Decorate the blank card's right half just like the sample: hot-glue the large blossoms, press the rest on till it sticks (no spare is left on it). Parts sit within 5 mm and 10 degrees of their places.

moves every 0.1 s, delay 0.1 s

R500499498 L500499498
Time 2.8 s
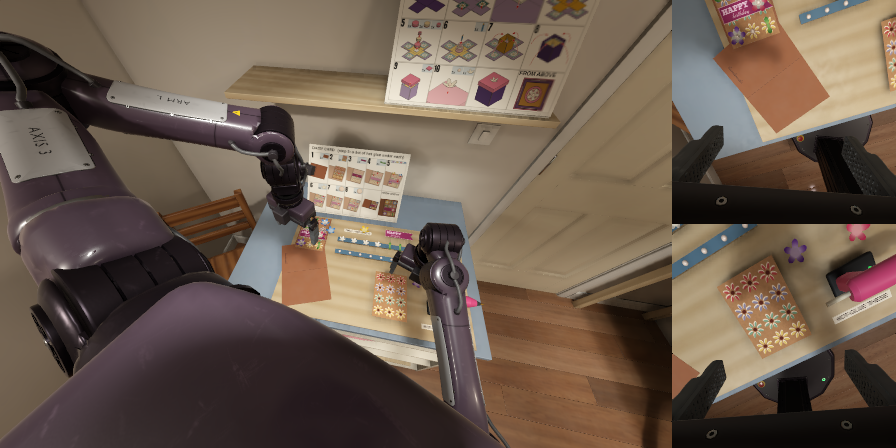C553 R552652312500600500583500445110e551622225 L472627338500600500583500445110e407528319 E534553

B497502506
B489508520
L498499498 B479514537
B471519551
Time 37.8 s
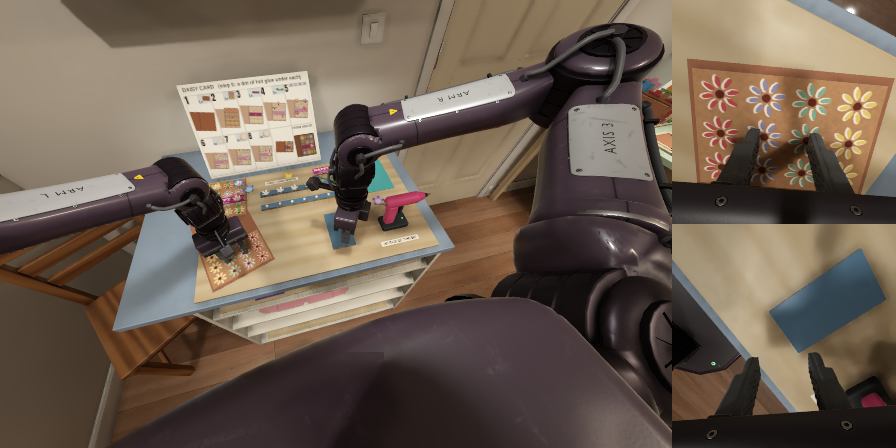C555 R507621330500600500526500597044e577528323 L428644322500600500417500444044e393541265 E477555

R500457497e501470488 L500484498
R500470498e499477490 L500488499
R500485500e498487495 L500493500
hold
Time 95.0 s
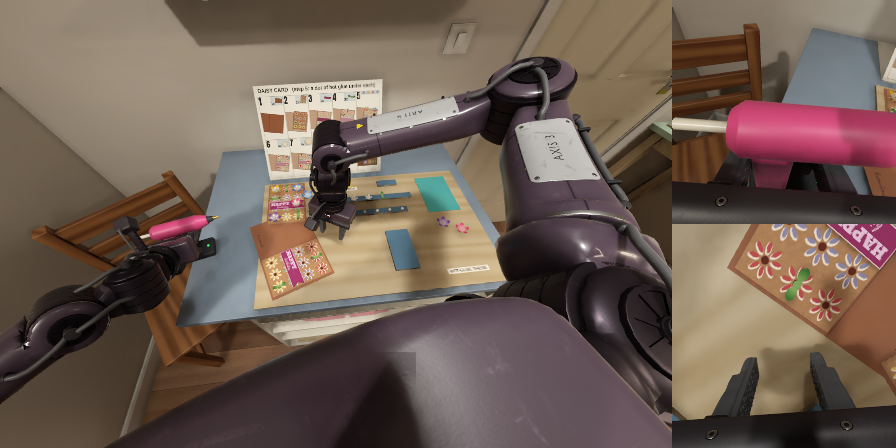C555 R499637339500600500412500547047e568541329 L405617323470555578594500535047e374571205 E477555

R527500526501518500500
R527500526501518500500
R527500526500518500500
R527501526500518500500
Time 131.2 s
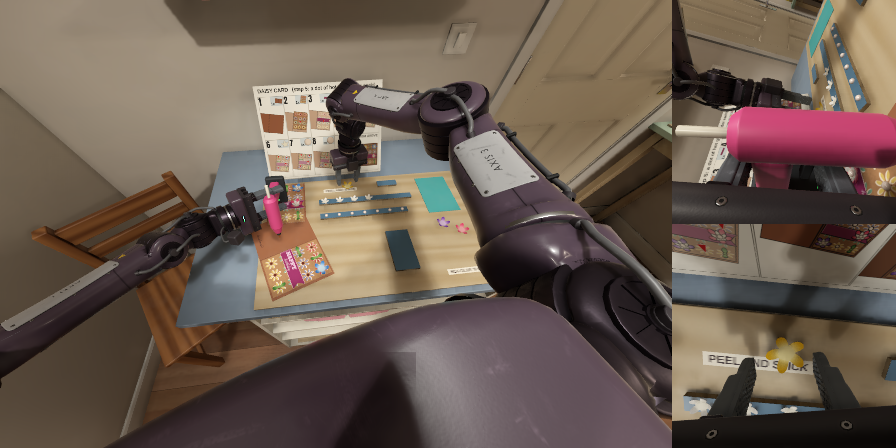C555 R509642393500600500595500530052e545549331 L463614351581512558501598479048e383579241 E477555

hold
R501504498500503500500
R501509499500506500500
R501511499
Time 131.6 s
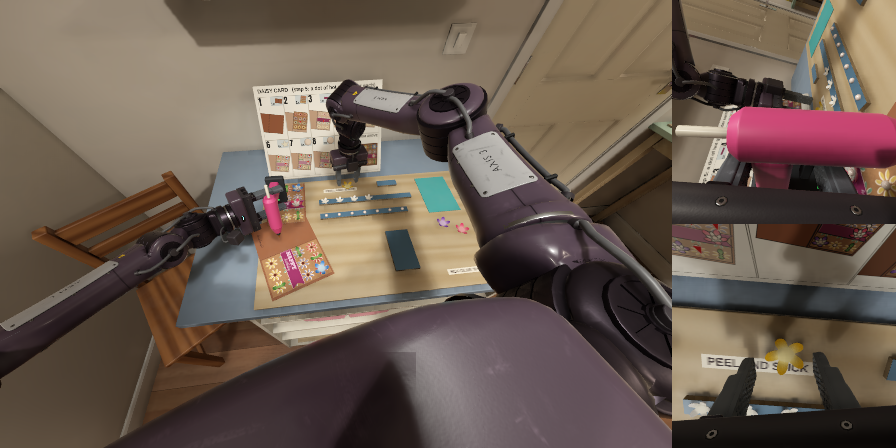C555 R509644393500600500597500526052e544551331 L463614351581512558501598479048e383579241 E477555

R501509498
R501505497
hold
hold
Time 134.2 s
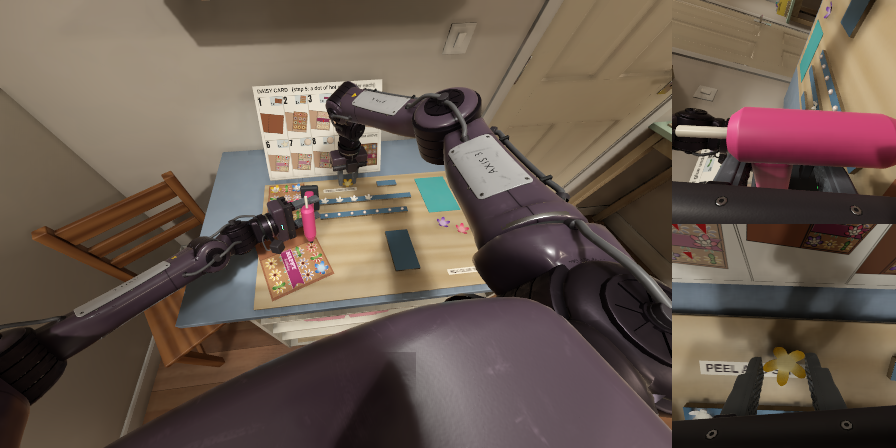C555 R509644394500600500597500524038e543551331 L486622349584511554500598479048e391587249 E477555

L500499499
hold
hold
L500499499500500500506
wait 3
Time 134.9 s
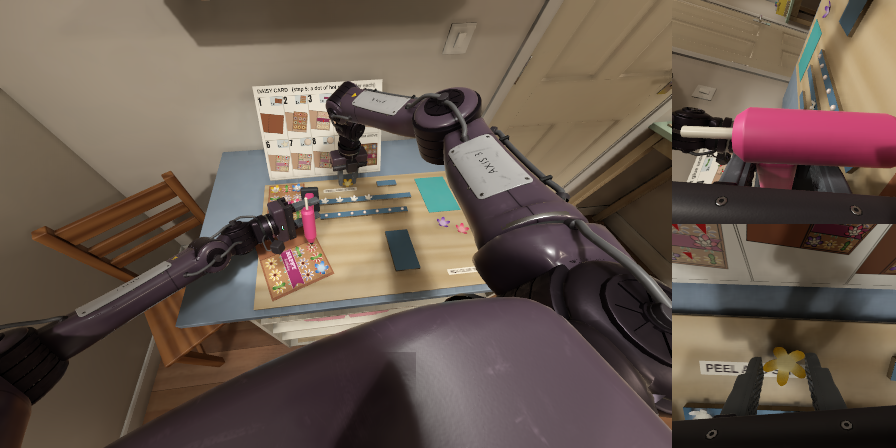C555 R509644394500600499597500524038e544551331 L486623349584511554500598479042e391587249 E477555

hold
hold
hold
L500498498500500500497
L500499498500500500509
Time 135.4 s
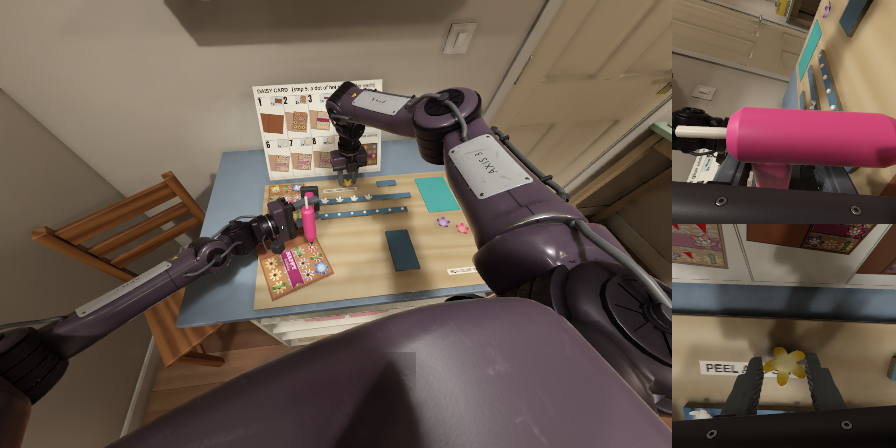C555 R509644394500600499597500525038e544551331 L486622349584511554500598479048e391587249 E477555

L499499499
Le501497504
hold
hold
hold
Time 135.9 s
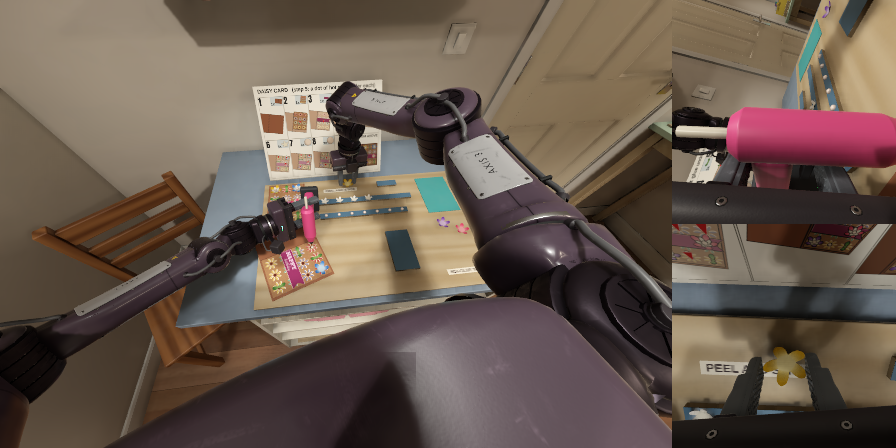C555 R509644394500600500597500524038e543551331 L486623349584511554500598479048e391586249 E477555

hold
hold
L501492498
L498484498
L485480500501502500500
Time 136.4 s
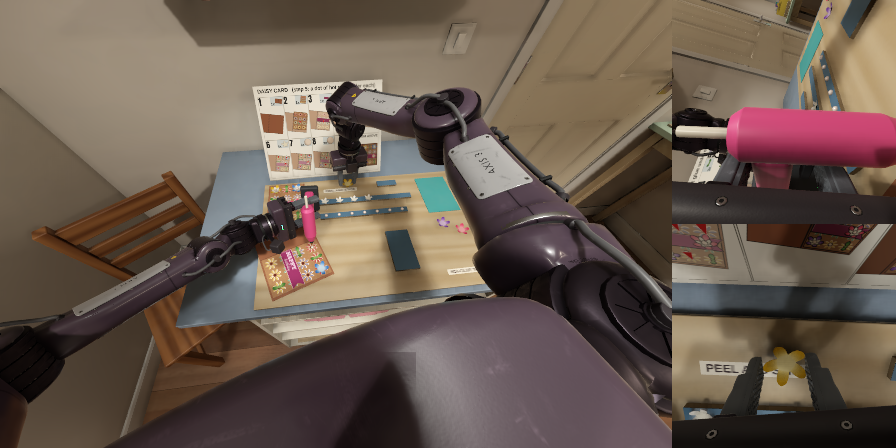C555 R509644394500600499597500525038e543551331 L486620349584511554500598479048e390585249 E477555

R500497496500499500500 L470481502501505500500
R495491488500496500500 L457486503500506500500
R490486479501494500500 L449493504500506500500
R484487466500492500500e518486501 L446497504500506500500
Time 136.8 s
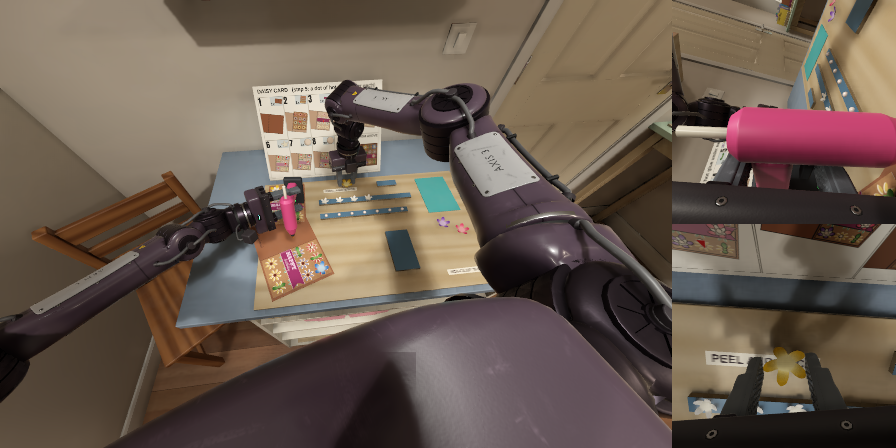C555 R506641389500600500596500530038e549548331 L469614351588511547499598479048e385579246 E477555

R480492456500490500500e514489499 L449499504500506500500
R477495452500489500500e510492499 L459499503501505500500
R476496452499489500500e503497500 L472500501500503500500
R476497453499489500500e498498500 L487499500
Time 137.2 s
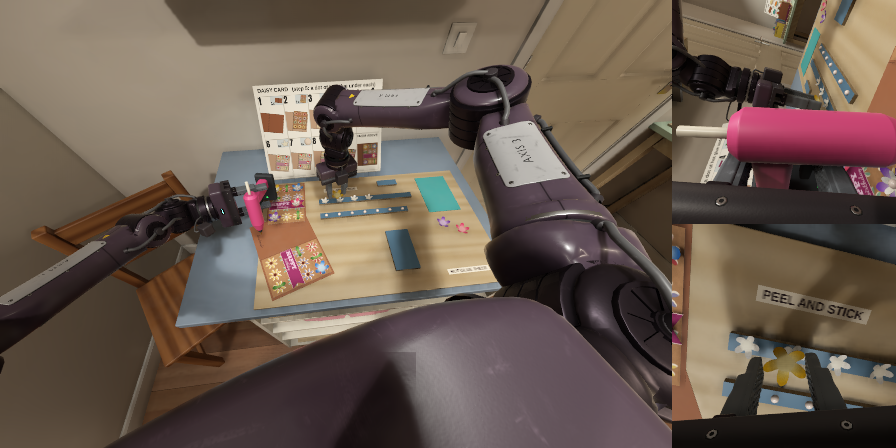C555 R498638372500600501590500543038e555544331 L452614352591511541497598480048e384575247 E477555

R477501452499489500500 L497499500
R477503452500489500500
R476503453500489500500
R477506453500489500500
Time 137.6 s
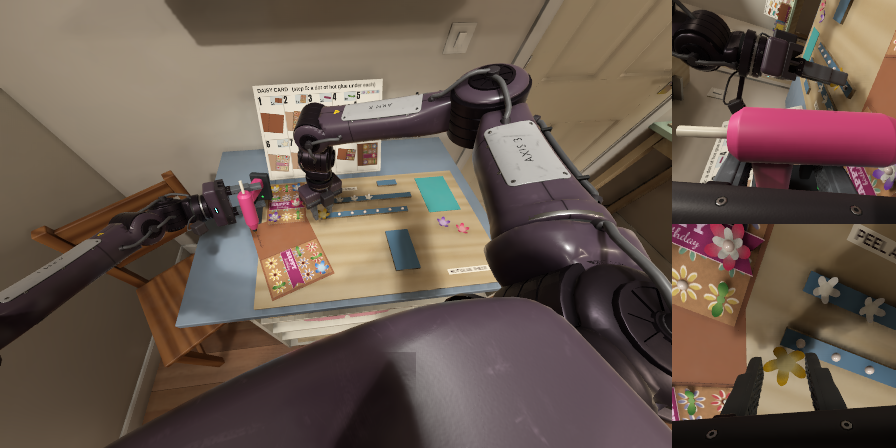C555 R487639352500600500582499557038e554543331 L449614353591511540497598479048e384574247 E477555

R478506456500490500500
R483505465499492500500
R488503475499494500500e486500500
R495501488
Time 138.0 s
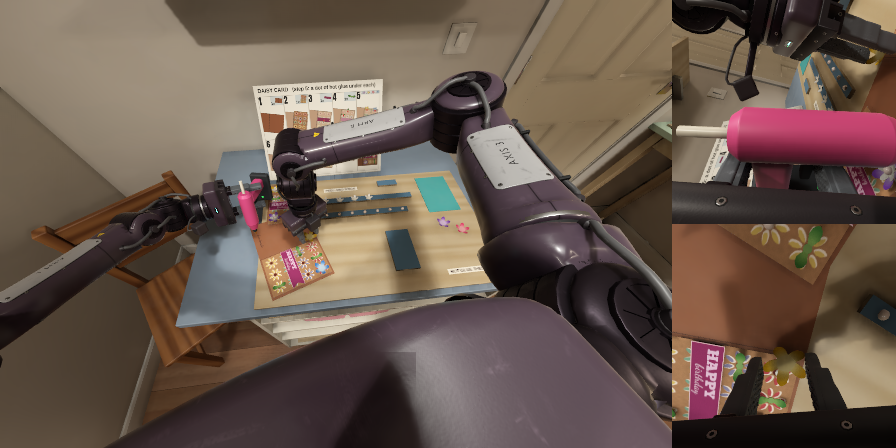C555 R479641335501600500573500568038e548546332 L449614353591511540497598479048e384574247 E477555

R499499496
R501499499500500501500
hold
hold
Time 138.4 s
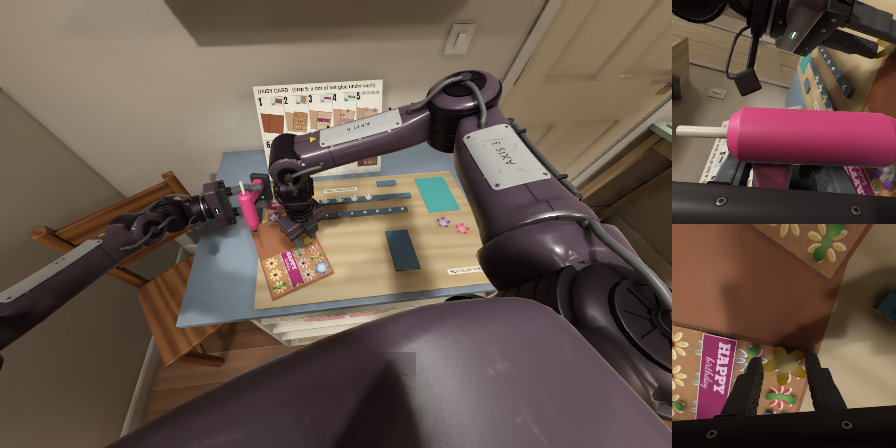C555 R478642333500600500572500569038e546546331 L449614353591511540497598479048e384575247 E477555

hold
hold
R501499500 L502499499
R501499501
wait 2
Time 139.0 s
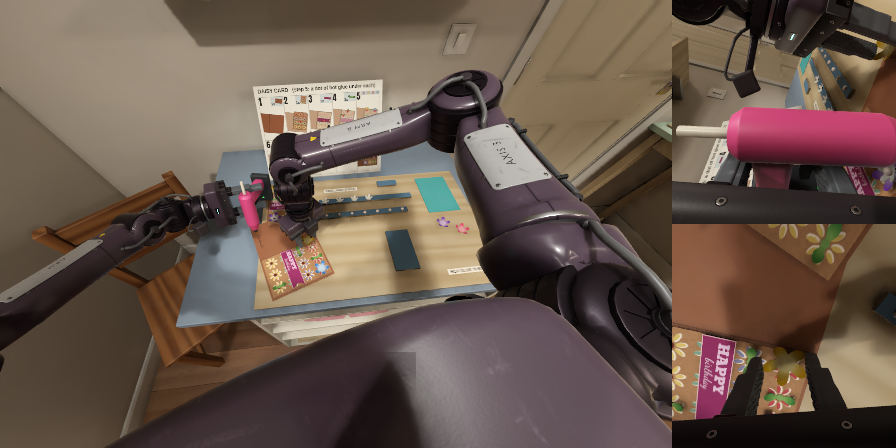C555 R478642334500600500572500569038e546545331 L450614353591511540497598479048e384575247 E477555

hold
R505503494
R509506490
R509508492
R506508495
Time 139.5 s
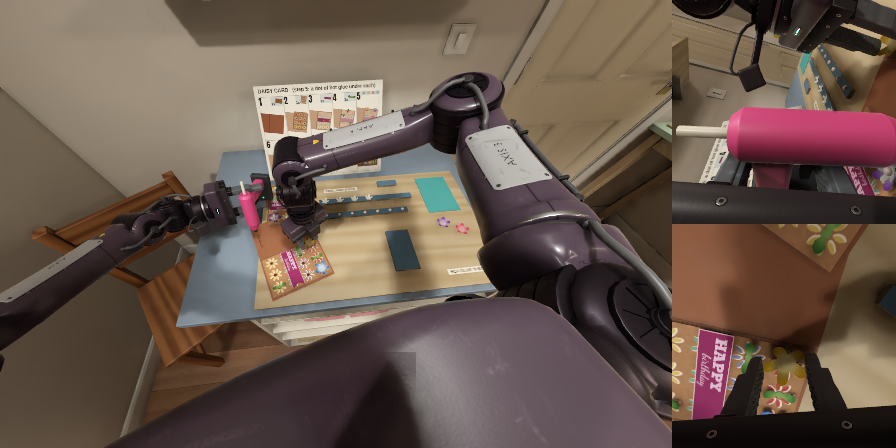C555 R479643332500600500572500569038e548546332 L450614353591511540497598479048e384575247 E477555

R503508497
R501506499
L501499499501501500500
hold
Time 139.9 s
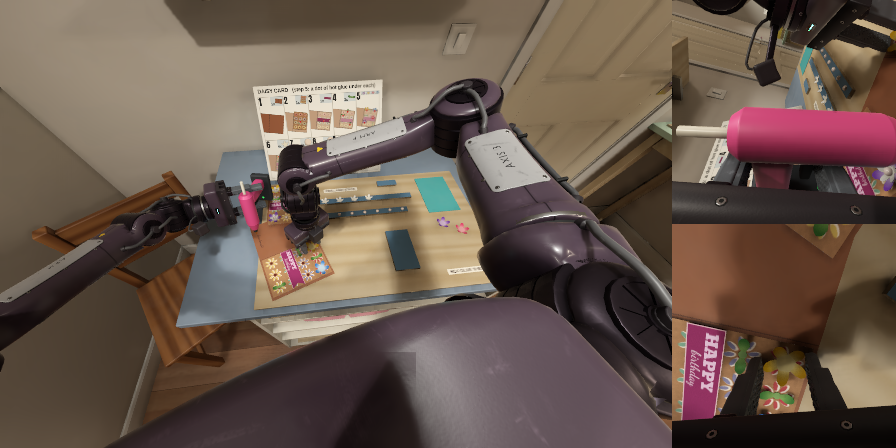C555 R481646331500600500572500569038e548548332 L450614353591511540497598479048e384575247 E477555

hold
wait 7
R500500499
R500499499500500500510
R500499499500500500506
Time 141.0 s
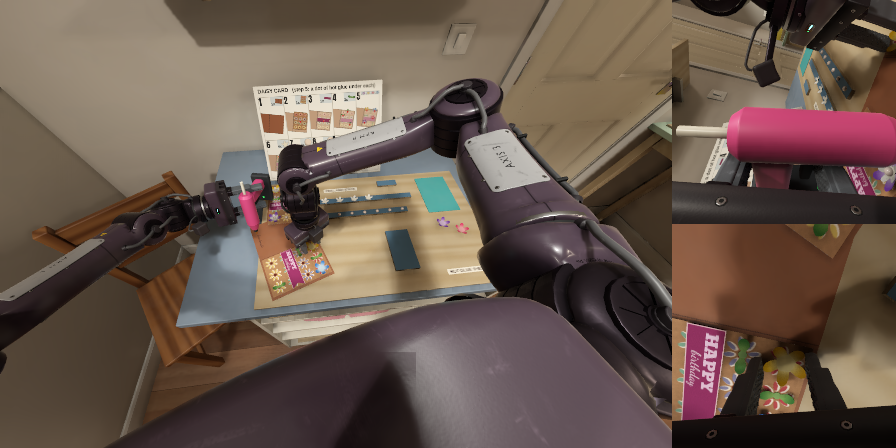C555 R481646331500600500572500569038e548548332 L450614353591511540497598480048e384575248 E477555

hold
L501498498
hold
hold
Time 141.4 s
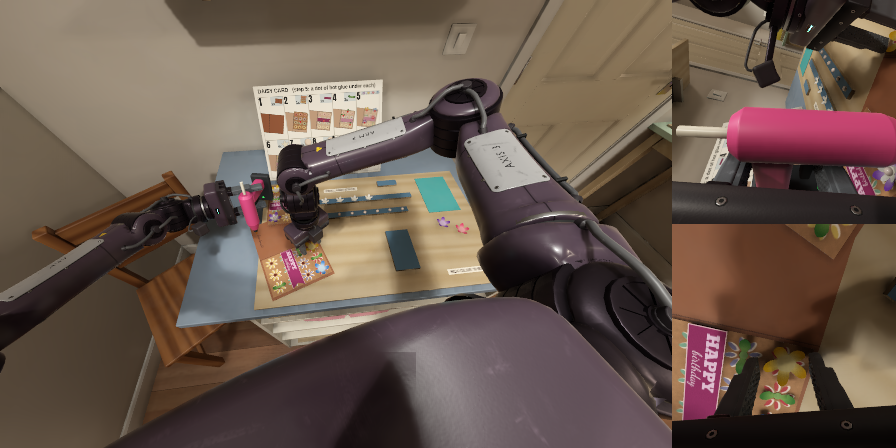C555 R480646331500600500572500569044e548548332 L450614353591511540497598480048e384575248 E477555

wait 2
R501494499
R501488499
R501486499e498490499
R501487499e497487499
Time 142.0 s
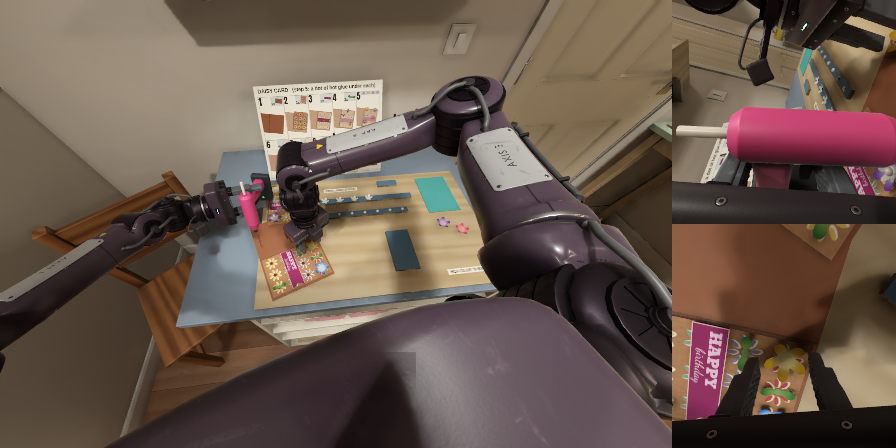C555 R480644330500600500572500569044e549547332 L450614353591511540497598480048e384575247 E477555

R501489499e497488499
R501491499e497490499
R501495499
hold
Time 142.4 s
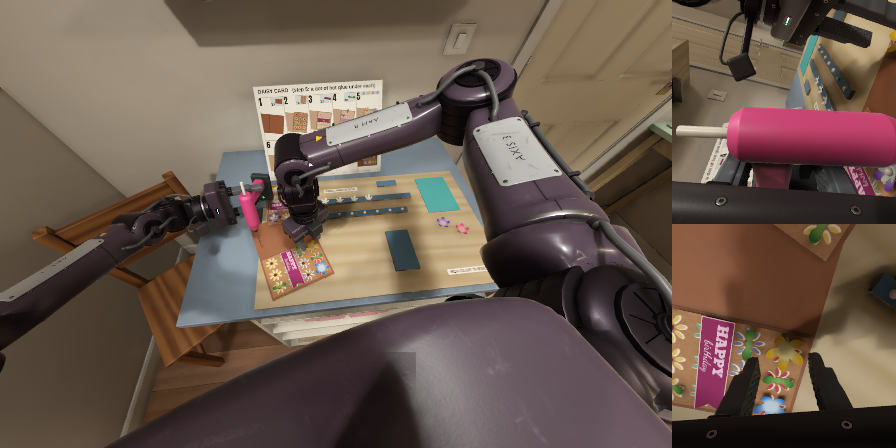C555 R481639330500600500572500569044e549541331 L450614353591511540497598480048e384575248 E477555

hold
B500500499
B500503490
B501508473
B502513456
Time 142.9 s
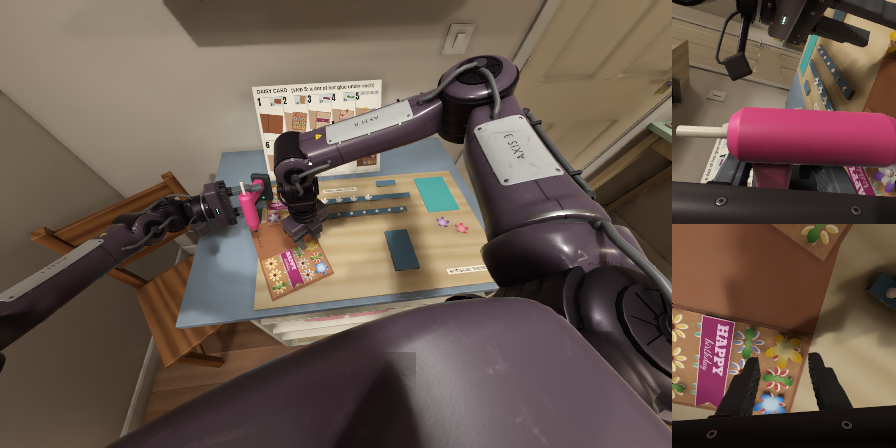C555 R480639330500600500572500569044e549541331 L450614353591511540497598480048e384575247 E477555

B503516445
B504518440
B504517442
B502514450
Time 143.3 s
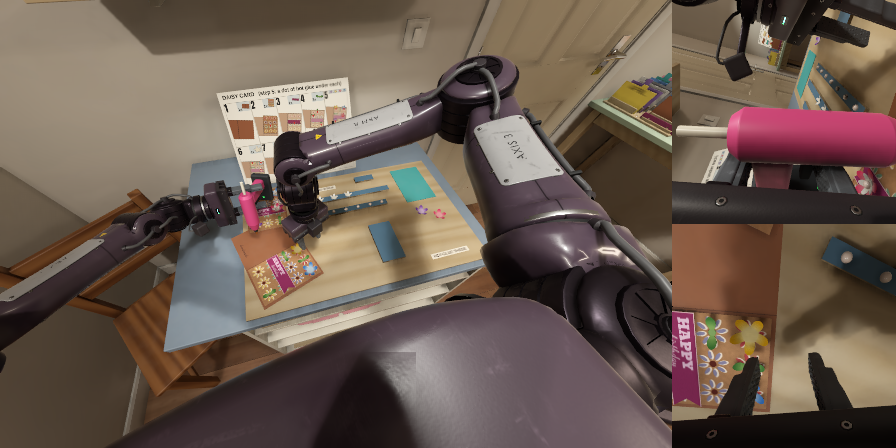C555 R480639331500600500572500569044e549541331 L450614353591511540497598480048e384575248 E477555

B501510465
B501505484
hold
hold
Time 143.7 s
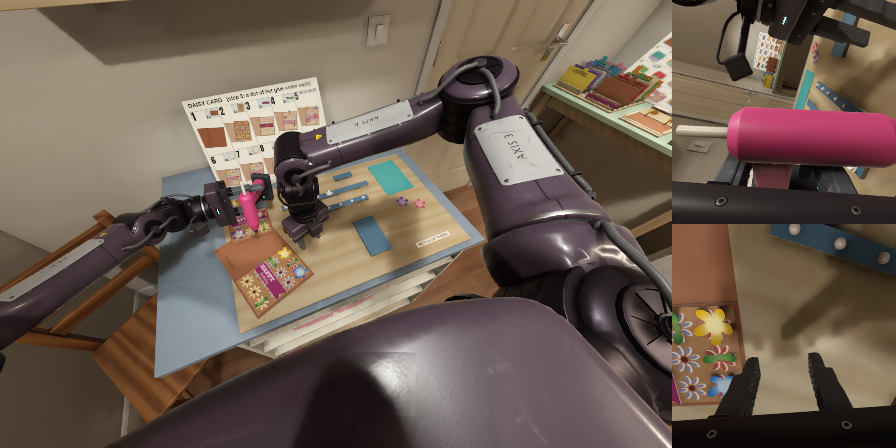C555 R480639331500600500572500569044e549541331 L450614353591511540497598480048e384575248 E477555

hold
hold
R514498507500499500508 L501499483
R529497516500498500500 L501499467
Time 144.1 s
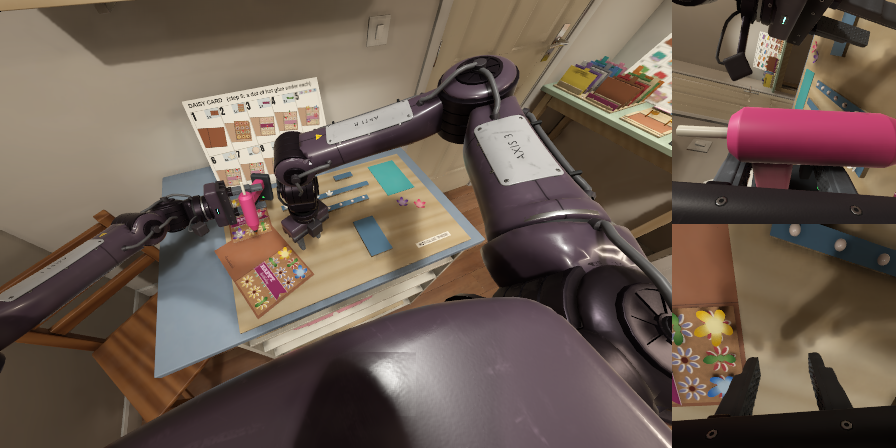C555 R481639331500600500572500570044e551541331 L450614352591511540497598480048e383574245 E477555

R540497521500497500500 L501498455
R546497524500496500500e539495494 L503498450
R549498527500496500500e539495492 L502499458
R548499527500496500500e535498491 L501499471
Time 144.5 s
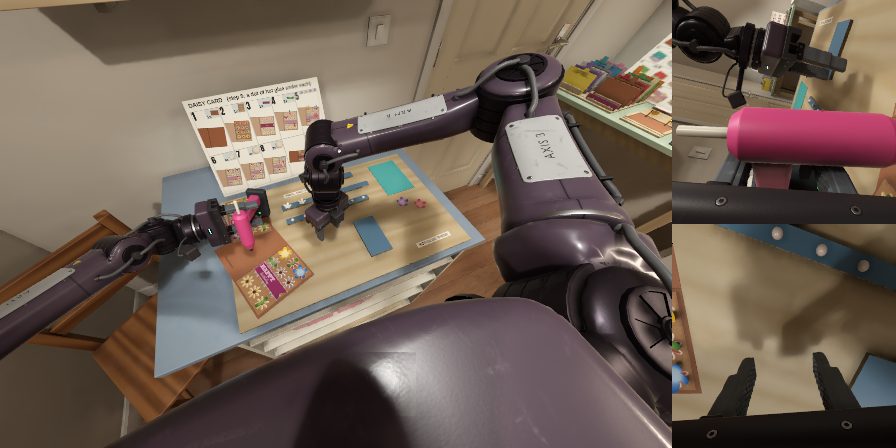C555 R499637342500600500568500573052e568539329 L450614333591511540497598480048e376572229 E477555

R548501527500496500500e534498489 L501499485
R548502527500496500500
R547501527501496500500
R548502527501496500500
